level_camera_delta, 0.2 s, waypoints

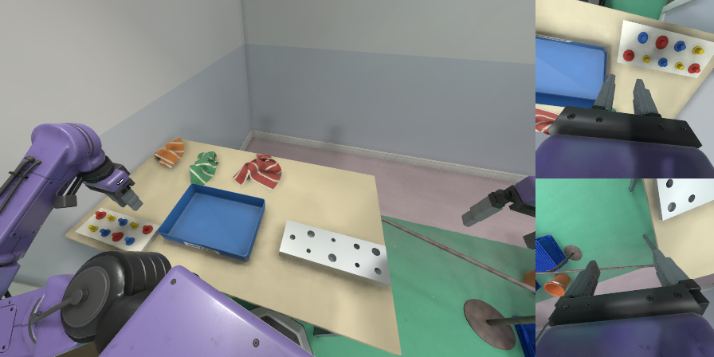R 486 348 170, 0 100 0, -88 0 47, 94. L -394 427 289, 1 100 0, -96 1 27, 34. Base. Head 28 48. Camera 1388, 0 74 67, 100 0 0

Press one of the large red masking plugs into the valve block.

R500500500 L471507476500500501496
